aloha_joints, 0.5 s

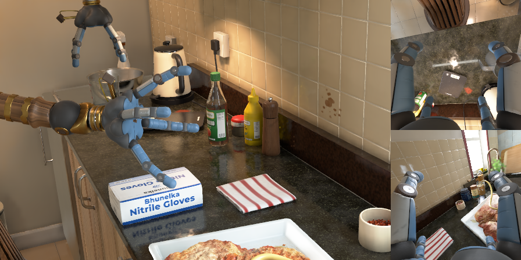R joints -11 -34 40 104 60 17 115, 428 -691 277, 78 -63 2, -27 -37 -89, 195, tips 0 -109 179, 110 0 179, 0 138 161, -138 0 161. L joints 61 59 -114 131 54 -90 21, 430 135 263, -2 -8 -100, -58 81 -6, 195, tips 0 110 179, 110 0 179, 0 -110 179, -110 0 179. Torso joints 716. Camera 44 -1793 674, 33 88 -34, 93 -37 -6
[1.067, 1.030, -1.986, 2.289, 0.941, -1.570, 0.364, 1.00, 0.000, 0.110, 0.179, 0.110, 0.000, 0.179, 0.000, -0.110, 0.179, -0.110, 0.000, 0.179, -0.184, -0.586, 0.698, 1.822, 1.042, 0.289, 2.012, 1.00, 0.000, -0.109, 0.179, 0.110, 0.000, 0.179, 0.000, 0.138, 0.161, -0.138, 0.000, 0.161, 0.716]

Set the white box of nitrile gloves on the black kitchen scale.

[1.120, 1.049, -2.017, 2.315, 0.938, -1.557, 0.346, 1.00, 0.000, 0.110, 0.179, 0.110, 0.000, 0.179, 0.000, -0.110, 0.179, -0.110, 0.000, 0.179, -0.088, -0.668, 0.716, 2.026, 0.928, -0.326, 1.863, 1.00, 0.000, -0.110, 0.179, 0.109, 0.000, 0.179, 0.000, 0.139, 0.161, -0.139, 0.000, 0.161, 0.716]
